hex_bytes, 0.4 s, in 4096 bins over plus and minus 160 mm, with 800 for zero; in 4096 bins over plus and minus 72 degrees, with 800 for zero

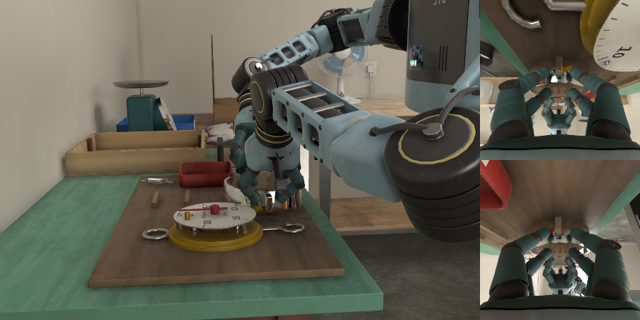R 32 228 994, 5 78 -62, 100 0 8, 28, tips 19 -22 131, 19 23 131, -19 22 132, -19 -22 131. L 42 228 846, -5 79 62, -100 0 -8, 28, tips 19 22 131, 19 -23 131, -19 -22 131, -19 22 131. Base. Camera 290, 0 21 98, 100 2 0

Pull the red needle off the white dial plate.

60A7585887D18727BAC908008328008007C08018007F27FA8008238027198A86038A48A98ECD3A8007DB8038008168018008168018007D47FF800800800
